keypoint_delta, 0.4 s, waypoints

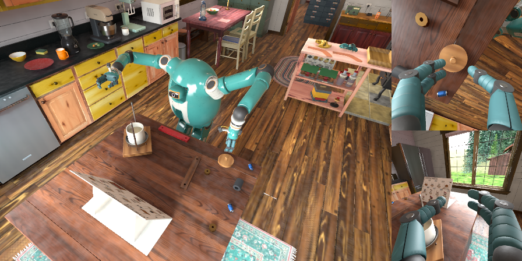R -507 660 1093, -5 0 -100, -100 -2 5, 40, tips 0 -29 146, 12 28 147, -12 28 147. L 206 859 821, -13 99 1, 7 0 100, 40, tips 0 29 146, 12 -28 146, -12 -27 147. Base. Camera 1898, 2 67 74, 100 -3 0

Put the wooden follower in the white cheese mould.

R500500500505500500496500500t500500500i500500500m500500500 L500509499501500493502500507t500496500i500504500m500504500 B500500500
